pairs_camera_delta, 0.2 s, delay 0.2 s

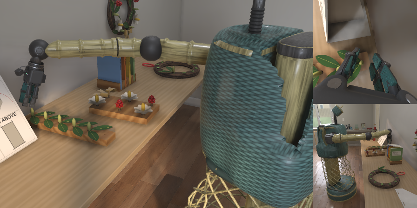R -562 -14 1353, -31 93 19, -61 -34 72, 38. Base. Camera 684, 2 -90 -43

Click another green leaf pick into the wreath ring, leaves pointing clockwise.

position x=+1 y=+37 z=+15 rotation rx=+0.1 ry=-0.3 rz=+0.6 | base forward=+0 left=+0 turn_left=+0.0
